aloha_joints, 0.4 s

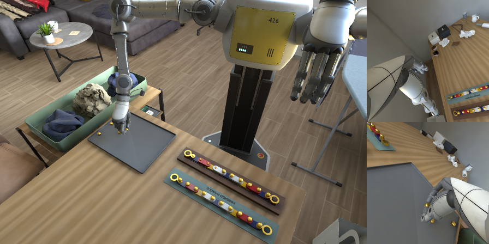R joints 20 91 -76 104 -24 -12 112, 455 -502 52, 0 0 -100, 99 14 0, 3, tips 17 37 122, 19 66 124, 7 47 72, -11 45 63. L joints 100 63 -58 123 83 -96 81, 580 127 582, 0 0 -100, -100 0 0, 104, tips 9 10 133, 25 -112 135, 6 -113 135, -11 -113 131. Torso joints 774. Base. Camera 1056 45 863, -66 -27 -71, -37 93 -1
[1.743, 1.095, -1.014, 2.141, 1.454, -1.681, 1.418, 1.00, 0.009, 0.010, 0.133, 0.025, -0.112, 0.135, 0.006, -0.113, 0.135, -0.011, -0.113, 0.131, 0.343, 1.588, -1.328, 1.813, -0.416, -0.204, 1.953, 0.03, 0.017, 0.037, 0.122, 0.019, 0.066, 0.124, 0.007, 0.047, 0.072, -0.011, 0.045, 0.063, 0.774, 0.000, 0.000, 0.000]

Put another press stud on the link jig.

[1.740, 1.095, -1.016, 2.144, 1.451, -1.679, 1.421, 1.00, 0.009, 0.010, 0.133, 0.025, -0.112, 0.135, 0.006, -0.113, 0.135, -0.011, -0.113, 0.131, 0.615, 1.552, -1.606, 2.048, -0.218, -0.481, 1.815, 0.00, 0.017, 0.042, 0.120, 0.019, 0.061, 0.122, 0.007, 0.047, 0.071, -0.011, 0.045, 0.063, 0.776, 0.000, 0.000, 0.000]
